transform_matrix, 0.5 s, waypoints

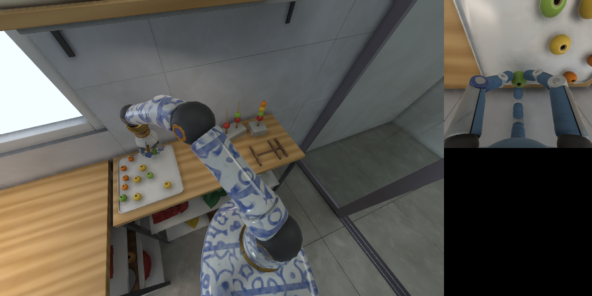R 489 424 55, 10 5 -99, 25 97 7, 23, tips 0 -18 146, 18 10 146, -18 11 146. Base. Camera 12 144 698, 58 -6 -81, -10 -99 0
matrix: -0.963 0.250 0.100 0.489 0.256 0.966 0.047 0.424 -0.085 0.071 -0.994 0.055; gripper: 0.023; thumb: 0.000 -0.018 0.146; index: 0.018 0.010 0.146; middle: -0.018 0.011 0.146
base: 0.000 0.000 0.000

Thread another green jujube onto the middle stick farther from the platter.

matrix: -0.964 0.252 0.086 0.515 0.256 0.966 0.042 0.341 -0.073 0.062 -0.995 0.138; gripper: 0.008; thumb: 0.000 -0.011 0.144; index: 0.009 0.006 0.142; middle: -0.009 0.005 0.143
